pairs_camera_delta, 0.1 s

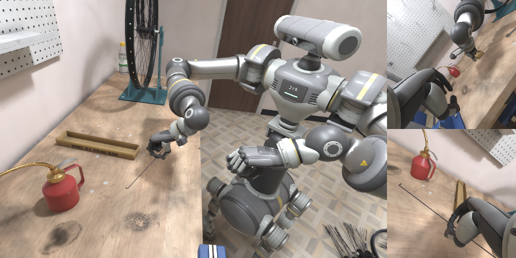R -122 95 669, -22 88 43, -92 -33 20, 0, tips 15 33 90, 16 43 91, 6 37 58, -8 35 51, -18 34 47. L 102 112 488, -46 78 43, 87 49 4, 4, tips 14 -27 91, 15 -51 92, 6 -37 62, -8 -34 55, -18 -33 50. Camera 1413, 13 -83 -54

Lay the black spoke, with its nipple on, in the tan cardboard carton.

R: position x=-15 y=-19 z=+6 rotation rx=-4.8 ry=+5.8 rz=+5.3 grip=+1 thumb thumb_x=+0 thumb_y=+2 thumb_z=-1 index index_x=+0 index_y=-1 index_z=-1 middle middle_x=+0 middle_y=+0 middle_z=+0 ring ring_x=+0 ring_y=+0 ring_z=+0 little little_x=+0 little_y=+0 little_z=+0 | L: position x=+0 y=+1 z=+0 grip=-1 thumb thumb_x=+0 thumb_y=+0 thumb_z=+0 index index_x=+0 index_y=+0 index_z=+0 middle middle_x=+0 middle_y=+0 middle_z=+0 ring ring_x=+0 ring_y=+0 ring_z=+0 little little_x=+1 little_y=+0 little_z=-1
